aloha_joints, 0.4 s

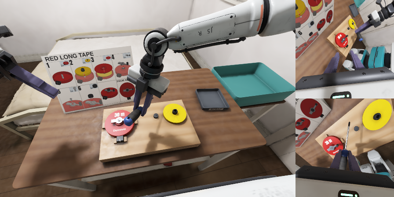R joints 110 21 -116 98 -60 60 -77, 419 -18 953, -12 24 -96, -65 -75 -10, 26. L joints 67 51 -46 70 115 -110 -9, 470 273 1042, -24 -66 -71, -47 -55 68, 46. Torso joints 383. Base. Head -8 50. Camera 146 -11 1347, 64 -9 -77, -14 -99 0
[1.175, 0.890, -0.812, 1.213, 2.001, -1.920, -0.158, 0.36, 1.920, 0.373, -2.029, 1.704, -1.041, 1.048, -1.338, 0.21, 0.383, 0.000, 0.000, 0.000, -0.140, 0.872]

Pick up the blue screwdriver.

[1.176, 0.890, -0.812, 1.214, 2.001, -1.919, -0.158, 0.36, 1.927, 0.425, -2.030, 1.736, -1.020, 0.932, -1.104, 0.00, 0.383, 0.000, 0.000, 0.000, -0.140, 0.872]
